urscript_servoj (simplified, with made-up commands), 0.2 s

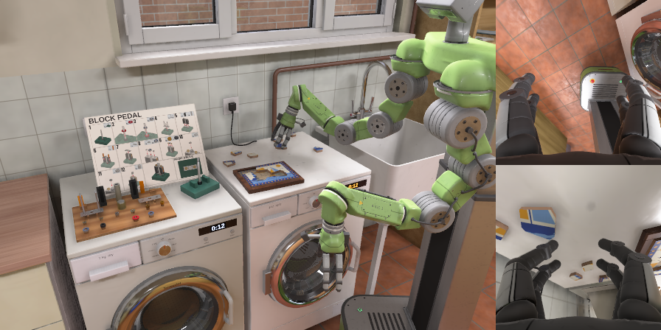R joints 46 21 30 67 152 133 -7, 523 -531 905, 38 11 -92, -17 98 5, 60, tips 18 -38 147, 18 38 147, -18 38 146, -18 -38 147. L joints 11 -35 59 87 57 -144 136, 380 256 811, 0 0 -100, 0 -100 0, 126, tips 18 74 147, 18 -74 147, -18 -74 147, -18 74 147. Torso joints 678. Base. Camera 567 1179 1603, 5 -90 -43, -100 -5 -1
right: servoj([0.8044, 0.3590, 0.5253, 1.1680, 2.6597, 2.3185, -0.1152])
right: rq_move(133)
right: set_thumb([0.018, -0.038, 0.147])
right: set_index([0.018, 0.038, 0.147])
right: set_middle([-0.018, 0.038, 0.146])
right: set_ring([-0.018, -0.038, 0.147])
left: servoj([0.1971, -0.6041, 1.0295, 1.5098, 0.9929, -2.5111, 2.3661])
left: rq_move(0)
left: set_thumb([0.018, 0.074, 0.147])
left: set_index([0.018, -0.074, 0.147])
left: set_middle([-0.018, -0.074, 0.147])
left: set_ring([-0.018, 0.074, 0.147])
set_torso([0.678])
set_base([0.000, 0.000, 0.0000])

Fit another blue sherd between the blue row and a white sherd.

right: servoj([0.8280, 0.3952, 0.4446, 1.2052, 2.6499, 2.1230, 0.2886])
right: set_index([0.018, 0.039, 0.146])
right: set_middle([-0.018, 0.038, 0.147])
left: servoj([0.1966, -0.6032, 1.0291, 1.5091, 0.9921, -2.5111, 2.3662])
set_base([0.000, 0.000, -0.0002])
